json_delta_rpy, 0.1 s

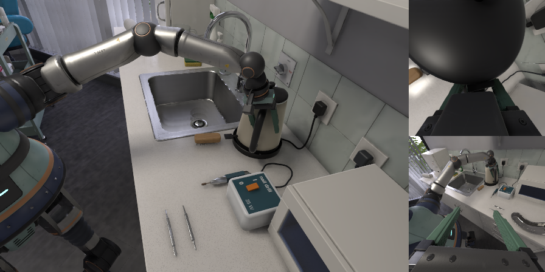R 344 -77 1315, 2 85 -52, 95 -18 -25, 80. L 591 536 1042, 31 21 -93, 94 9 34, 54. Camera 667 -89 1516, -31 69 -66, 89 46 5

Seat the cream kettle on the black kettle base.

{"left": {"position": {"x": -1.0, "y": -0.8, "z": 1.3}}}
